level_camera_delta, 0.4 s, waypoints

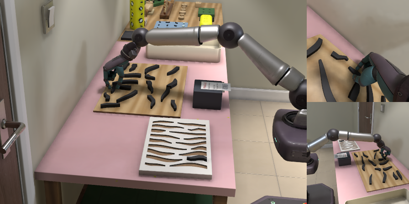R -150 745 1734, 0 100 0, -100 0 1, 7, tips 15 30 124, 15 62 126, 7 43 74, -10 40 66, -22 39 59. Base. Camera 774, 1 42 91, 100 -2 0

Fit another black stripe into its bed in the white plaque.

R500501500500499500493t500505500i501492500m500500500r500500500l500500500 B500500500
